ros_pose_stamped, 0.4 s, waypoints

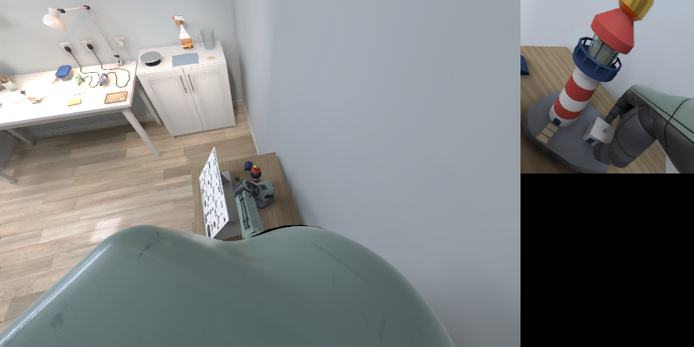R 480 292 824, 0 0 -100, 91 -41 0, 28, tips 20 23 148, 20 89 150, 8 52 87, -13 48 78. Base. Head 35 58. Camera 87 40 1803, 44 30 -85, 57 -82 0
pose: {position: {x: 0.4798, y: 0.2924, z: 0.8235}, orientation: {x: 0.840, y: 0.543, z: 0.002, w: 0.001}}
gripper: {position: 0.0280}
thumb: {thumb_x: 0.0199, thumb_y: 0.0234, thumb_z: 0.1481}
index: {index_x: 0.0197, index_y: 0.0889, index_z: 0.1496}
middle: {middle_x: 0.0081, middle_y: 0.0521, middle_z: 0.0874}
ring: {ring_x: -0.0132, ring_y: 0.0483, ring_z: 0.0784}
base: {forward: 0.0000, left: 0.0000, turn_left: 0.000}
head: {pan: 0.610, tilt: 1.011}

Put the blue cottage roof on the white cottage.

pose: {position: {x: 0.5065, y: 0.2890, z: 0.8849}, orientation: {x: 0.785, y: 0.619, z: 0.003, w: 0.000}}
gripper: {position: 0.0419}
thumb: {thumb_x: 0.0199, thumb_y: 0.0125, thumb_z: 0.1481}
index: {index_x: 0.0198, index_y: 0.0999, index_z: 0.1496}
middle: {middle_x: 0.0081, middle_y: 0.0516, middle_z: 0.0892}
ring: {ring_x: -0.0132, ring_y: 0.0483, ring_z: 0.0788}
base: {forward: 0.0004, left: 0.0000, turn_left: 0.000}
head: {pan: 0.609, tilt: 1.011}
